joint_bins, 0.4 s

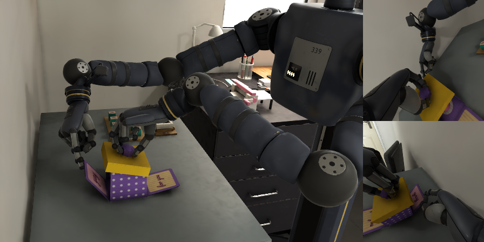R joints 57 24 -36 56 80 -81 -11, 635 -147 65, -40 35 -84, 79 60 -12, 0, tips 33 78 94, 28 110 121, 6 40 64, -10 38 59, -22 37 55. L joints 62 18 -71 102 24 -70 46, 577 -59 112, 28 -5 -96, -82 51 -27, 19, tips 15 -28 124, 24 -63 125, 6 -62 126, -10 -43 56, -22 -41 51. Torso joints 649. Base. Camera 816 623 519, -44 -80 -41, -89 46 7

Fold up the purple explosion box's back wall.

114 127 147 113 161 118 67 0 128 128 128 129 128 128 128 128 128 128 128 128 128 128 128 129 131 123 133 118 130 135 10 128 128 128 128 128 128 128 128 128 128 128 128 128 128 128 127 128 128 128
